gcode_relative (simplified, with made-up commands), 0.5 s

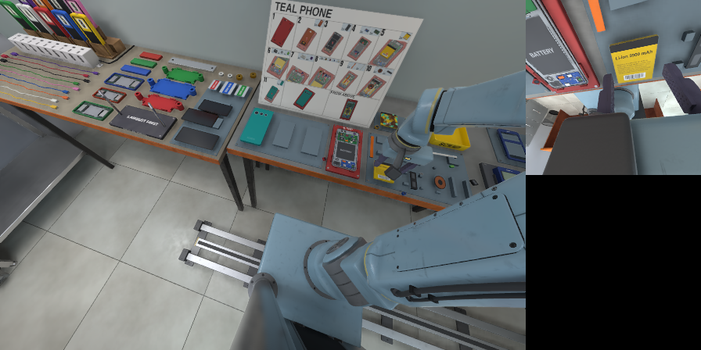R 361 -41 869, 0 0 -100, 1 -100 0, 62. Base. Camera 0 204 1309, 44 14 -89, 31 -95 0

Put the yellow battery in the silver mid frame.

G91 G1 X-0.1 Y0.2 Z-18.7 A-0.5 B-0.2 C-0.5 S61.8
